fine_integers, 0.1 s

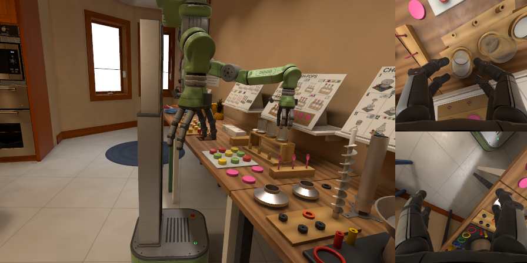R 67 -603 237, 0 0 -100, 71 70 0, 126, tips 18 -74 147, 18 74 147, -18 74 147, -18 -74 147. L 557 -158 194, 0 -1 -100, 20 98 -1, 45, tips 19 30 147, 18 -30 147, -18 -30 147, -18 30 147. Base. Camera 18 -1222 415, 9 97 -24, 100 -8 5
6735,-60324,23745,12144,28962,31,12610,1847,-7384,14667,1842,7369,14672,-1842,7370,14671,-1842,-7367,14673,55736,-15839,19383,3222,31214,-187,4474,1900,3041,14718,1842,-3034,14694,-1842,-3016,14681,-1842,2995,14696,0,0,0

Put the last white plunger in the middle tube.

6740,-60333,23737,12142,28961,28,12610,1847,-7381,14669,1842,7362,14674,-1842,7362,14674,-1842,-7362,14675,54570,-14435,21867,2938,31239,-181,6358,1804,4023,14717,1842,-4016,14694,-1842,-3998,14681,-1842,3978,14696,-13,-8,-2
